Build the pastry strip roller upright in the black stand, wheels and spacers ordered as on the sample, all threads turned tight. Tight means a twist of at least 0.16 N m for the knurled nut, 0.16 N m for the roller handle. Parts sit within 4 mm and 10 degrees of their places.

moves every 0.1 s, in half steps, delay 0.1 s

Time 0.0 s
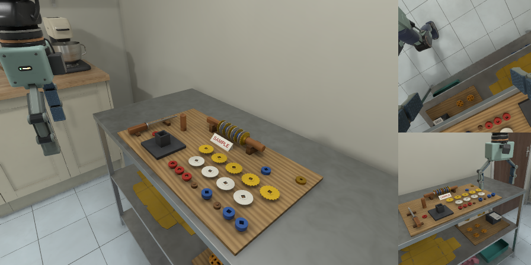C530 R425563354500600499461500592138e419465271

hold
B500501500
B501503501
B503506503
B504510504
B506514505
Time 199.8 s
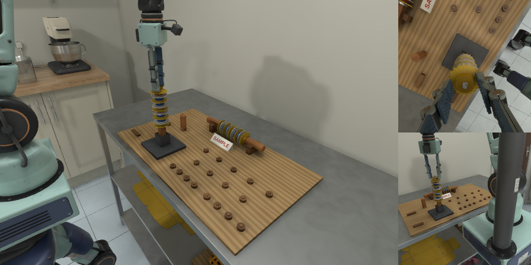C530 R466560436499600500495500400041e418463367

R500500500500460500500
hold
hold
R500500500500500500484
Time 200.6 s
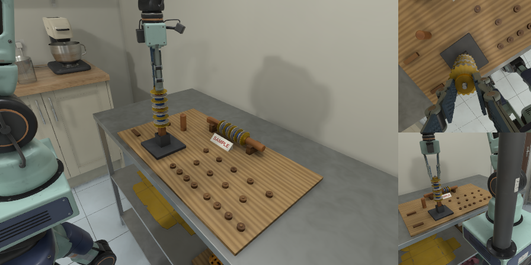C530 R466560436499600500532500405030e419463367

hold
R500500500500510500493
R500502500500524500504
R500502500500548500500e491500505
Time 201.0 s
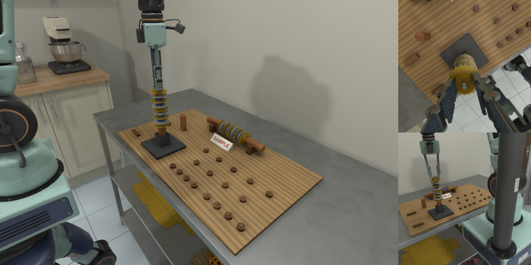C530 R466560436499600500526500404030e419463367

R500502500500580500500
R500500500500602500500
R500500500500606500504
R500500500500608500500
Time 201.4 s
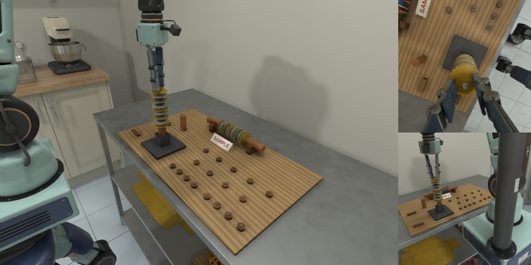C530 R466560436499600500456499410029e417463368

R499500502500608500500
R500500500500608500500
R500500500500608500500
R500500500500606500500
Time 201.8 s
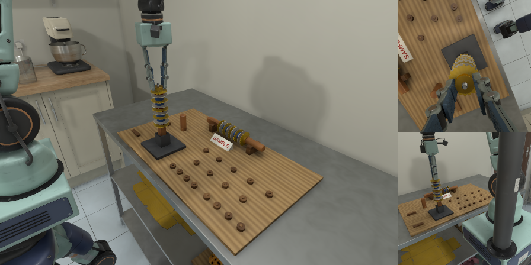C530 R466560436499600500408499460029e417463369

R500500500500610500500
R500500500500610500500
R500500500500610500500
R500500500500608500500
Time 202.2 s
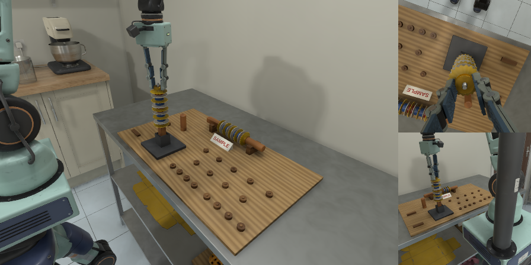C530 R466560436499600500413500549029e416463369

R502500501500608500500
R502500501500608500500
R500500500500608500500
R500500500500608500500
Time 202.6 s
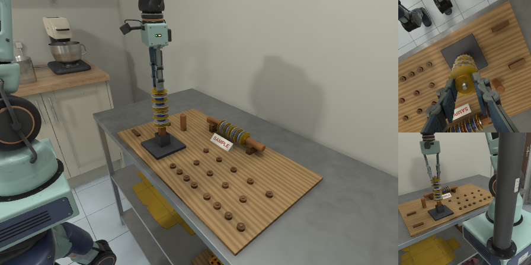C530 R466560436499600500477500597029e415463370

R500500500500606500500
R500500500500608500500
R500500500500608500500
R500500500500610500500
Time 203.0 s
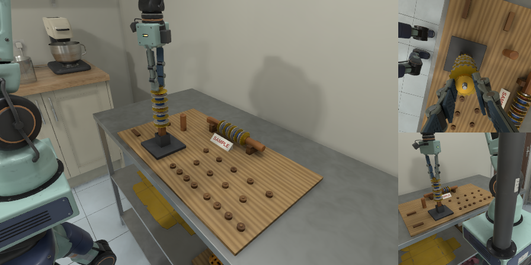C530 R466560436499600500545501589029e415463370

R500500500500610500500
R500500500500610500500
R500500500500608500500e489500506
R500500500500584500500
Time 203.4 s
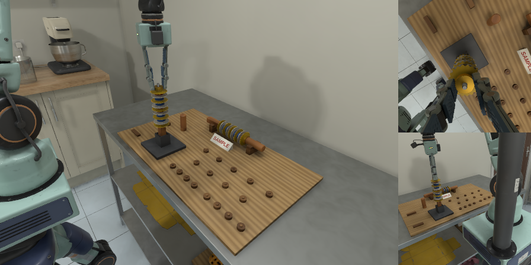C530 R466560436499600500596501528029e414463371

R500500500500540500500
hold
hold
hold
R500500500500500500511
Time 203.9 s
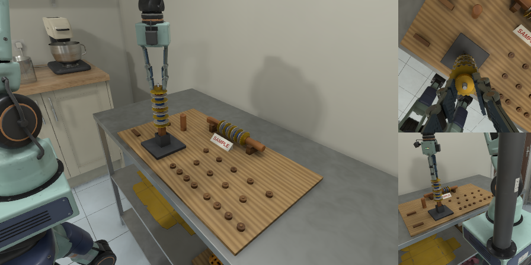C530 R466560436499600500600501501029e413463372

hold
hold
hold
R500500500500476500500
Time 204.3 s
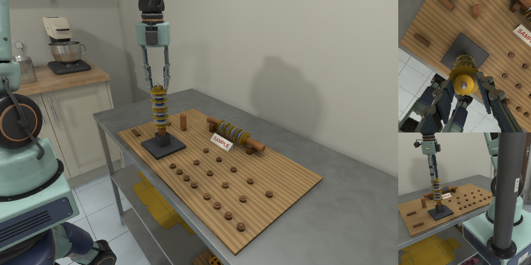C530 R466560436499600500600501500040e413463372

R500500500500436500500
R500498500500408500500
R500498500500400500500
R500500500500400500500
